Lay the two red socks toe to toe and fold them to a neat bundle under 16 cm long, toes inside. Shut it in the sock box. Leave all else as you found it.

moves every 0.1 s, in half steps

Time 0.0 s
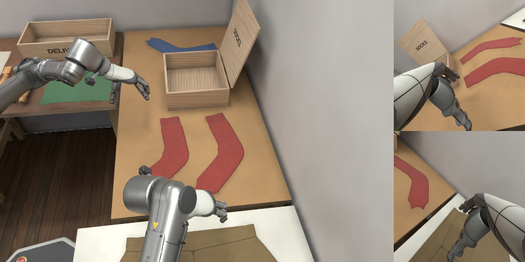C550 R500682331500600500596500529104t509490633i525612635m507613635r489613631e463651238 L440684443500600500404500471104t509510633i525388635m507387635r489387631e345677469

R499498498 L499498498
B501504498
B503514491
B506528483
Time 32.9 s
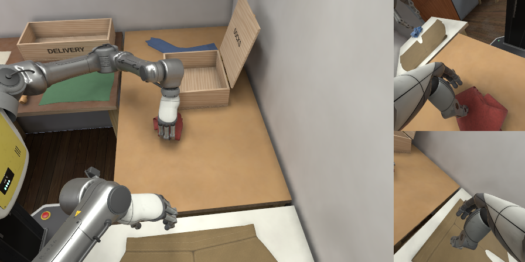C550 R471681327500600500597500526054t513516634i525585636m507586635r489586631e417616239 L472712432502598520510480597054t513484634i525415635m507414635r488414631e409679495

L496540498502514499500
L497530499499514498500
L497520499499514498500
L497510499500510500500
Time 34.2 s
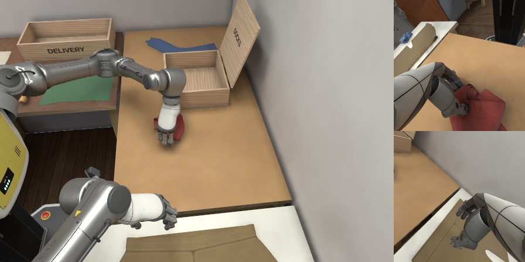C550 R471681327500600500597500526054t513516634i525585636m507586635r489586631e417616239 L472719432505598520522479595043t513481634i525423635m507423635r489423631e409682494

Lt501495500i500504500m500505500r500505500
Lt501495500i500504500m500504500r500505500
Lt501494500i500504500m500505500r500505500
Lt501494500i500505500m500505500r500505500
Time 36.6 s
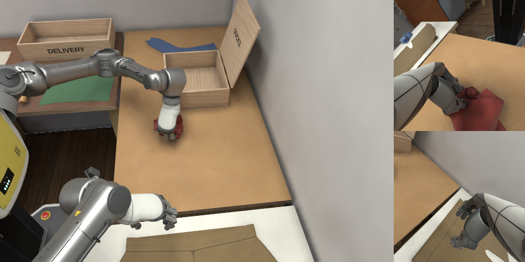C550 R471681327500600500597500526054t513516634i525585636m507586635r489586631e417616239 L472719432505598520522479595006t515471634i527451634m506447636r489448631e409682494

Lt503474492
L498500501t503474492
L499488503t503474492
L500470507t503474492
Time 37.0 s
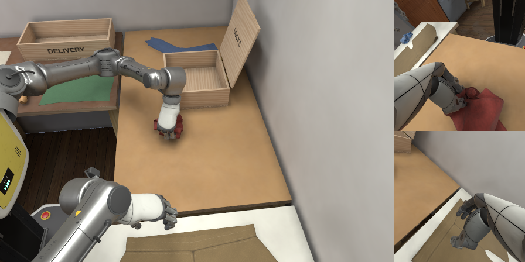C550 R471681327500600500597500526054t513516634i525585636m507586635r489586631e417616239 L472717432505598520522479595005t515470634i527451634m506447636r489448631e410681494

L499446513t503475492
L500426517t503475492
L502414520497492499500t503475492
L504410524493482500500t503475492
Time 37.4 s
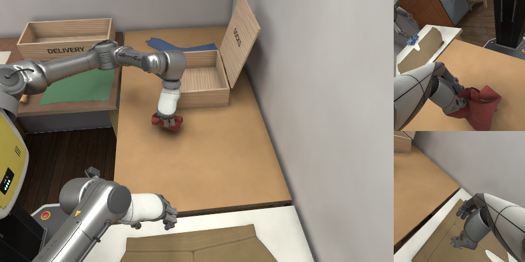C550 R471681327500600500597500526054t513516634i525585636m507586635r489586631e417616239 L473702436504598519518481597005t515470634i527451634m506447636r489448631e410674496

L505410528490474500500t503475492
L504410531488468501500t503475492
L504410527487464499500t503475492e485458520
L504410519487462499500t503475492e482460520
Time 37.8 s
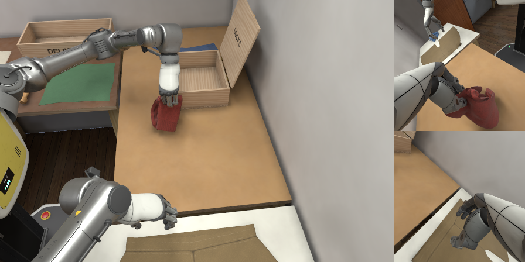C550 R471681327500600500597500526054t513516634i525585636m507586635r489586631e417616239 L474683441501599511494489599005t515470634i527451634m506447636r489448631e407665500

L500416514486464500500t503475492e483466517
L500424510484466499500t503475492e483470517
Re502498503 L500440507487468499500t503475492e486478515
L499452506490474500500t503475492
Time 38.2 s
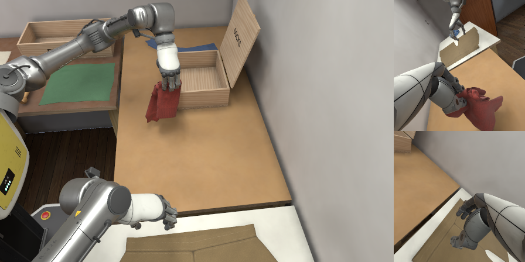C550 R471680327500600500597500526054t513516634i525585636m507586635r489586631e417616239 L475668443500600501470499595004t515469634i527451634m506447636r489448631e403658504

L499470503494484499500t503475492
Lt503475492
L499498498t503475492
Lt503475492
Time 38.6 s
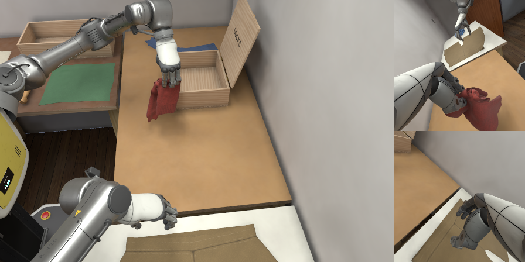C550 R471681327500600500597500526054t513516634i525585636m507586635r489586631e417615239 L475666443500600499465501594004t515469634i527451634m506447636r489448631e402657505

Lt503475492
Lt503475492
Lt503475492
L497498499t503475492
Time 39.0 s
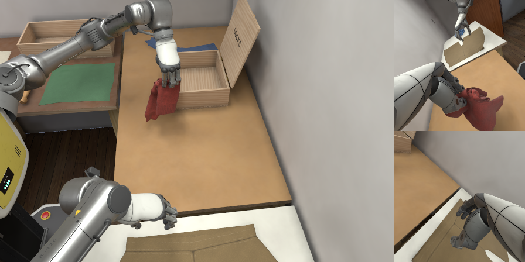C550 R471681327500600500597500526054t513516634i525585636m507586635r489586631e417615239 L475666443500600499466501594004t515469634i527451634m506447636r489448631e402657505

Lt503475492
Lt503475492
Lt503476492
Lt503476492
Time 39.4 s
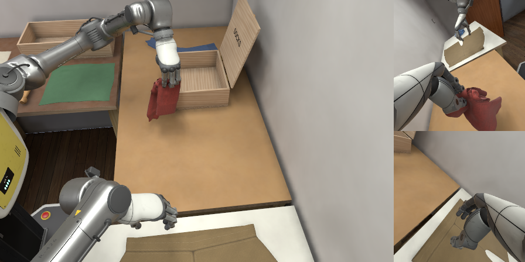C550 R471681327500600500597500526054t513516634i525585636m507586635r489586631e417615239 L475666443500600499466501594004t515469634i527451634m506447636r489448631e402657505

Lt503475492
Lt503476492
Lt503476492
Lt503476492
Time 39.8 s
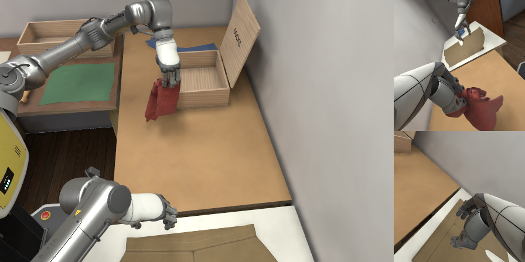C550 R471681327500600500597500526054t513516634i525585636m507586635r489586631e417615239 L475666443500600499466501594004t515469634i527451634m506447636r489448631e402657505

Lt503476493
Lt503476493
Lt503476492
Lt503475492
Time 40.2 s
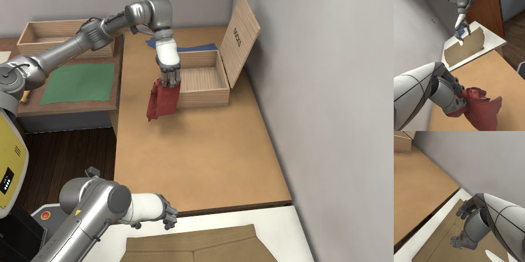C550 R471681327500600500597500526054t513516634i525585636m507586635r489586631e417615239 L475666443500600499466501594004t515469634i527451634m506447636r489448631e402657505

Lt503475492
Lt503475492
Lt503475492
Lt503475492
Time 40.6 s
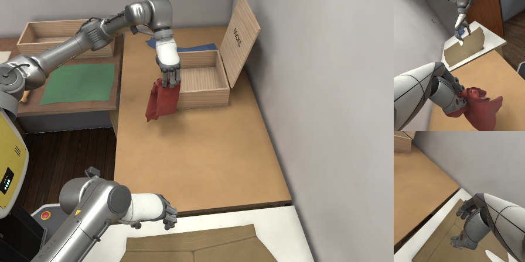C550 R471681327500600500597500526054t513516634i525585636m507586635r489586631e417615239 L475666443500600499466501594004t515469634i527451634m506447636r489448631e402657505

Lt503475492
Lt503475492
Lt503475492
Lt503475492
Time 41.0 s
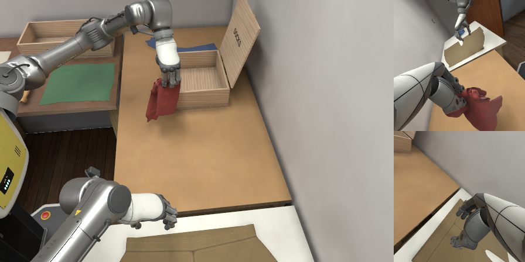C550 R471681327500600500597500526054t513516634i525585636m507586635r489586631e417615239 L475666443500600499466501594004t515469634i527451634m506447636r489448631e402657505

Lt503475492
Lt503475492
Lt503475492
Lt503475492
Lt503475492
Lt503475492
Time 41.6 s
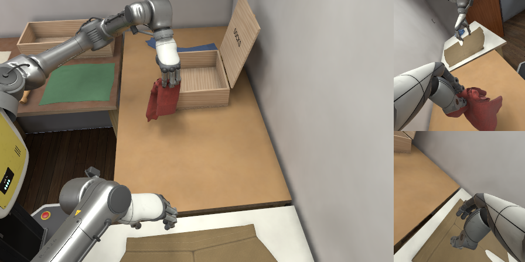C550 R471681327500600500597500526054t513516634i525585636m507586635r489586631e417615239 L475666443500600499466501594004t515469634i527451634m506447636r489448631e402657505

L501508497500502500500t503475492
L504524495500508500500t503475492
L509544492500510500500t503475492
L514558488500510500500t503475492
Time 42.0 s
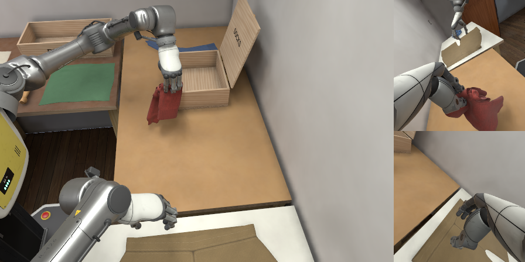C550 R471681327500600500597500526054t513516634i525585636m507586635r489586631e417615239 L476673442500600499471501596004t515469634i527451634m506447636r489448631e403660504

L514566485500512500500t503475492
L512568482502512499500t503475492
L510568479502512499500t503475492
L506564474502512499500t503475492
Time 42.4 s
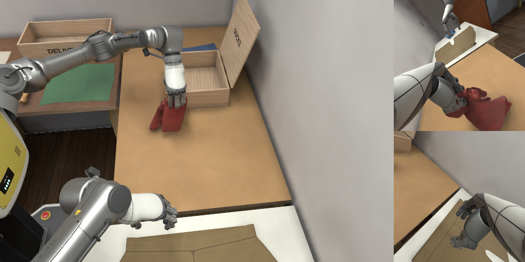C550 R471681327500600500597500526054t513516634i525585636m507586635r489586631e417615239 L480688438500600500479500598004t515469634i527451634m506447636r489448631e405668501

L506562469500510500500t503475492
L507558461500508500500t503475492
L508554455t503475492
L508550448t503475492
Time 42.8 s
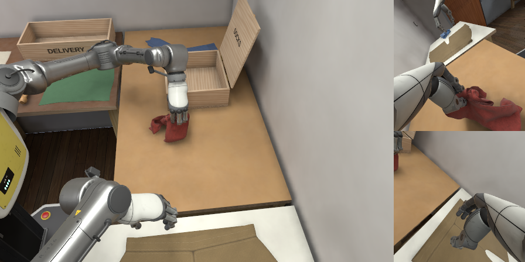C550 R471681327500600500597500526054t513516634i525585636m507586635r489586631e417615239 L481700430499600500484500599004t515469634i527451634m506447636r489448631e409675497

L508546445t503475492
L510544444t503475492
L509542450t503475492
L509540457t503475492
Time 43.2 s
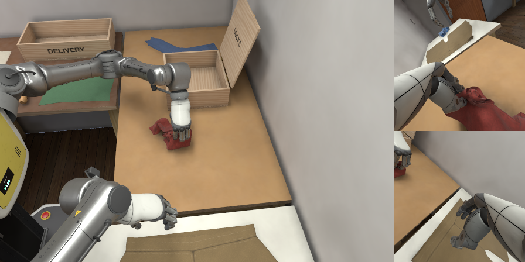C550 R471681327500600500597500526054t513516634i525585636m507586635r489586631e417615239 L484710419499600500484499599004t515469634i527451634m506447636r489448631e413682491

L506536467t503475492
L501528477t503475492
L499518488t502478493i495507497m500505497r500498500
L499506496t501489497i498495501m501494499r500491501
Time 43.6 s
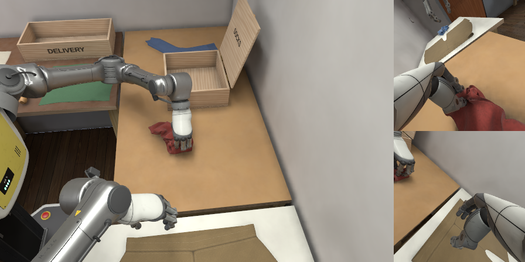C550 R471681327500600500597500526054t513516634i525585636m507586635r489586631e417615239 L485716414499600500484500599005t515469634i525449635m506447636r489447631e414685487

Lt499502499i499479501m501479501r500480501
Lt499507500i502476501m501476501r500476501
Lt498509500i500477499m500483499r500484499
Li499487499m500494499
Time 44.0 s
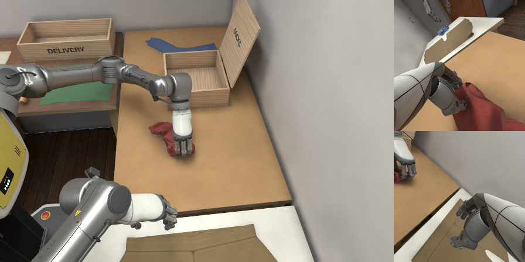C550 R471681327500600500597500526054t513516634i525585636m507586635r489586631e417615239 L485716414500600500484500599035t514475634i526424636m507423636r489424632e414686487

Lt500502500i499496499
Li499501500
Li500502500
L497498502
hold
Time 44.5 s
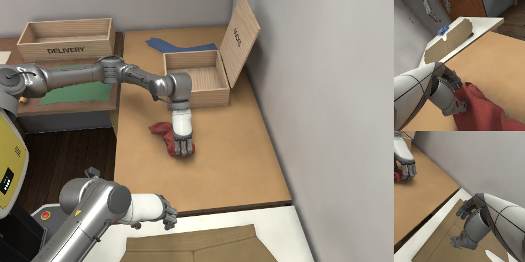C550 R471681327500600500597500526054t513516634i525585636m507586635r489586631e417615239 L485716414500600500484500599037t514476634i525423635m507423636r488423631e414686487

hold
hold
L498480501t500502500i500498500m500498500r500498500
L498458501500498500500
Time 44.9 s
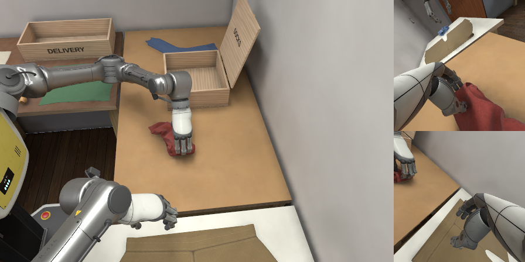C550 R471681327500600500597500526054t513516634i525585636m507586635r489586631e417615239 L485713415500600500484500599038t514476634i525422635m507422636r488422631e414685488

L496436508
L494426519500498500500t500502500i500498500m500498500r500498500
L488432540500498500500i500498500r500498500
L484446555500496500500r500498500
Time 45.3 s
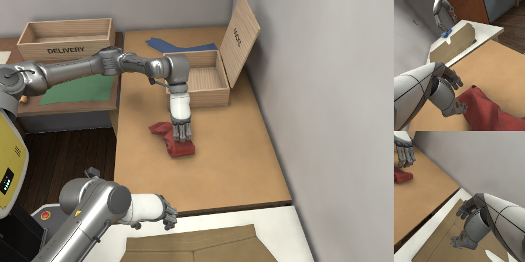C550 R471681327500600500597500526054t513516634i525585636m507586635r489586631e417615239 L483699420500600500482500598043t514478634i525420635m507420636r488420631e414678491

L484468562
L487488558500498500500
L489498547500498500500
L490502531501496502500
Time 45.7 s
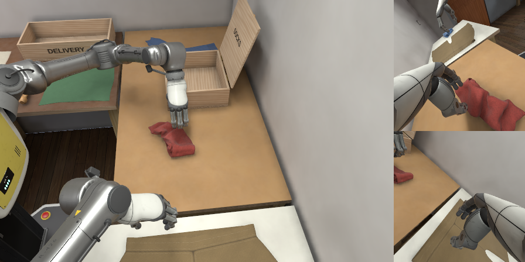C550 R471681327500600500597500526054t513516634i525585636m507586635r489586631e417615239 L481697432500600500480500598043t514479634i525420635m507420636r488419631e408675497

L494500516
L498498504500500500500
hold
hold
L493510497499484498500
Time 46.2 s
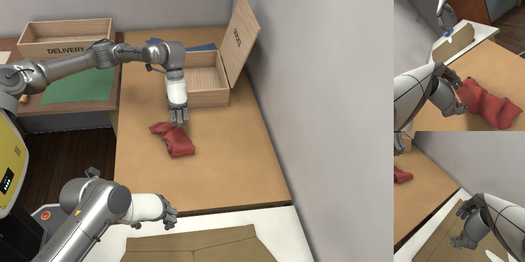C550 R471681327500600500597500526054t513516634i525585636m507586635r489586631e417615239 L481697433500600500480500598043t514479634i525420635m507420636r488419631e407675498

L491520494497468499500
L488530494496462498500
L489536491496462498500e467524516
L489542491496462498500
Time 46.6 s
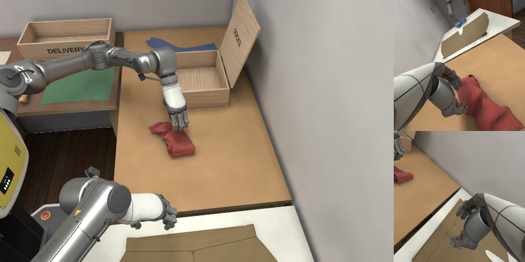C550 R471681327500600500597500526054t513516634i525585636m507586635r489586631e417615239 L479703431501600498455502589043t514479634i525420635m507420636r488419631e400679502

L490542492496462498500
L491542494498462497500
L495540496498464497500
L496538498499476498500
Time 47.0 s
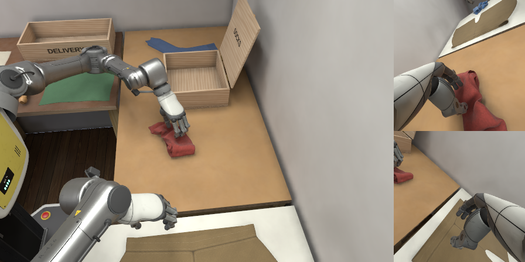C550 R471681327500600500597500526054t513516634i525585636m507586635r489586631e417615239 L478712430503600497432504573043t514479634i525420635m507420636r488419631e394686503

L496532498499488498500
L497522499
L497514499500498500500
L497508499
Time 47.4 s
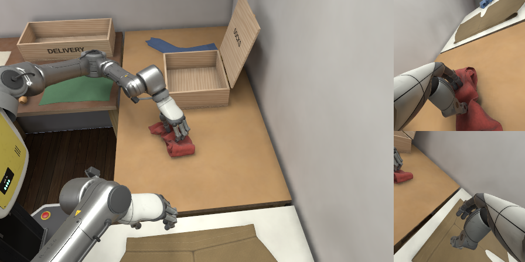C550 R471681327500600500597500526054t513516634i525585636m507586635r489586631e417615239 L478718430503600496428505569043t514479634i525420635m507420636r488419631e392690503

hold
hold
Lt500497501i500503501m500504500r500503500
Lt501496500i500504500m500505500r500505500
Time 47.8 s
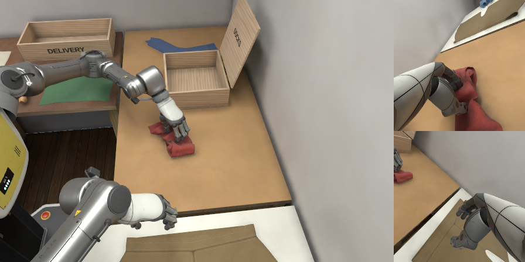C550 R471681327500600500597500526054t513516634i525585636m507586635r489586631e417615239 L478718430503600496428505569040t514477634i525421636m507421636r488420631e392690503

Lt501495500i500505500m500505500r500505500
Lt501495500i500506500m500506500r500505500
Lm500506500r500505500
Lt501496500i500505500m500506500r500505500
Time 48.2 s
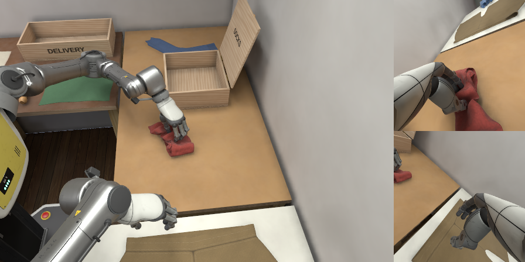C550 R471681327500600500597500526054t513516634i525585636m507586635r489586631e417615239 L478718430503600496428505569029t515472634i525426636m507428636r489427631e392690503

Lt501496500i500506500m500506500r500505500
Lt501496500i500506500m500506500r500505500
Lt501496500i500507500m500506500r500505500
Lt501496500i500507499m500506499r500505500
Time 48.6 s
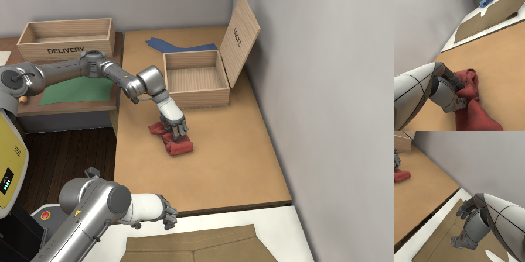C550 R471681327500600500597500526054t513516634i525585636m507586635r489586631e417615239 L478718430503600496428505569019t515468634i525432636m507434636r489433631e392690503

Lt501495500i500508499m500507499r500505500
Lt501495500i500507499m500506499r500505500
Lt501494500i500506500m500506500r500505500
Lt501493500i499506500m500506500r500505500
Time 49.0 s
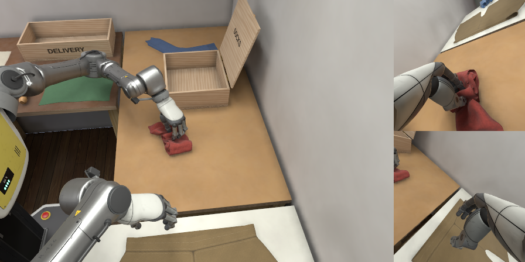C550 R471681327500600500597500526054t513516634i525585636m507586635r489586631e417615239 L478718430503600496428505569011t516466635i526438636m507439637r489439631e392690503

Lt501492499i499507499m499507499r500505500
Lt501496499i499508499m499508498r500505500
Lm500504498r500506500
Lt502488497i499506498m500505497r500506500
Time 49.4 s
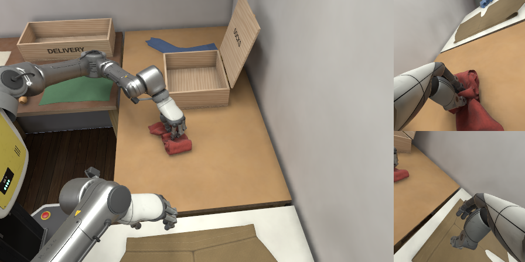C550 R471681327500600500597500526054t513516634i525585636m507586635r489586631e417615239 L478718430503600496428505569009t516467636i525443637m507442637r488446632e392690503

Lt502481495i498507496m500506497
Lt503477494i498509496m499507497
Lt503479494
Lt502480493
Lt502480494
Lt502480494m500508496
Lt502480494
Lt502480494
L499494498500502500500t502480494i498511496
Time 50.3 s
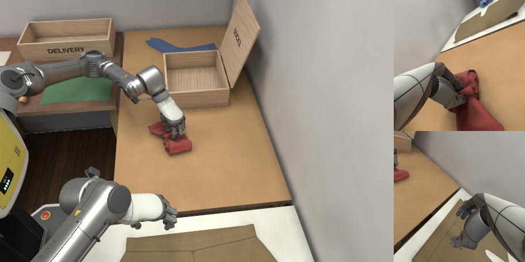C550 R471681327500600500597500526054t513516634i525585636m507586635r489586631e417615239 L478718430503600496428505569006t516463636i526441636m507441637r488448632e392690503

L501480497500506500500t502480494
L501466494500510500500t502480493m499509496
L501454487500510500500t502480493i497511496
L504448481500510500500t502480494
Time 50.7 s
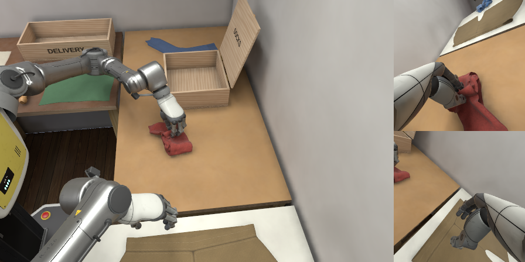C550 R471681327500600500597500526054t513516634i525585636m507586635r489586631e417615239 L478712429503600496432505573005t516463635i526442636m507441637r488448632e395686503

L506448477499512498500t502480494
L506456474499512498500t502480494
L506466477500510500500t502480494
L505476482500508500500t502480494
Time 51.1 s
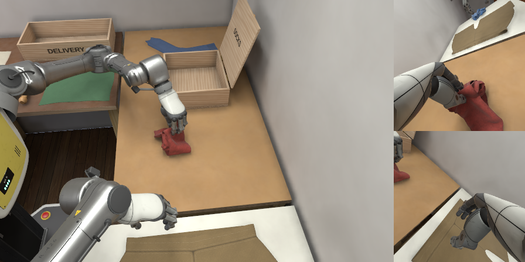C550 R471681327500600500597500526054t513516634i525585636m507586635r489586631e417615239 L480703423503600496438505578005t516463636i525441636m507441637r488448632e401682500

L502486492t502480494
L498496497t502480493
L497498499t502480493i498512496
Lt502480493
Lt502480494
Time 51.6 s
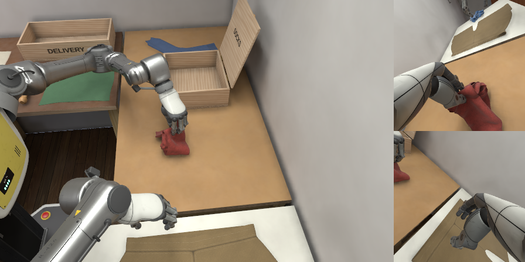C550 R471681327500600500597500526054t513516634i525585636m507586635r489586631e417615239 L480701422503600496440505580005t516463636i526442637m507441637r488448632e402681500

Lt502480494
Lt502479494
L503494486500512500500t503479493m499510496
L508488470503524501500t503479493
L514486454503532501500t503479493
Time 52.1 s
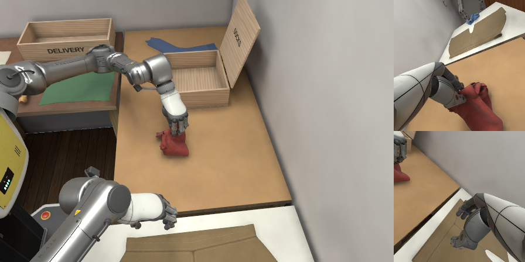C550 R471681327500600500597500526054t513516634i525585636m507586635r489586631e417615239 L481700419503600496447505584005t516463636i527442637m507442638r488448632e406680497

L517488444501532502500t503479493
L519496440501532502500t503479493
L519502440502534499500t503479493
L518512441502534499500t503479493
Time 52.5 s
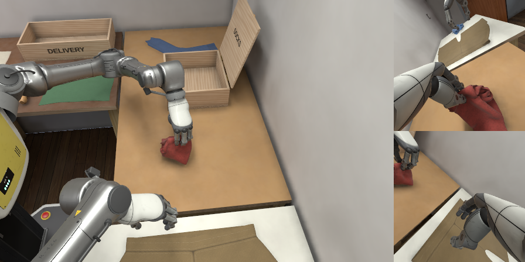C550 R471681327500600500597500526054t513516634i525585636m507586635r489586631e417615239 L486700407501600497469503595005t516463636i527442637m507442638r488448632e417679487

L515518444502532499500t503479493
L514526446502532499500t503479493
L512530448502532499500t503479493
L510538452503532501500t503479493
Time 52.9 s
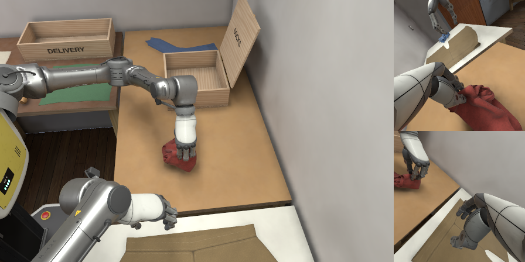C550 R471681327500600500597500526054t513516634i525585636m507586635r489586631e417615239 L489706396500600498493502600005t516463636i527442637m507442638r488448632e426680475

L509540457502532499500t503479493
L505542462502532499500t503479493
L504538468500532500500t503479493
L505530475500524500500t503479493
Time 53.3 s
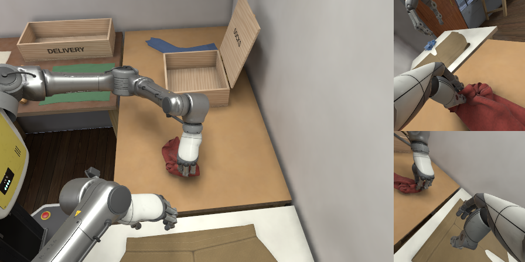C550 R471681327500600500597500526054t513516634i525585636m507586635r489586631e417615239 L491715387500600500517501599005t516463636i527442637m507442638r488448632e432682464

L502524482502512499500t503479493
L499512491502504499500t502485495i497507497m499505496r500496500
Lt500498498i499493500m499494498r500484501
Lt499509498i499484500m499483499r500481501
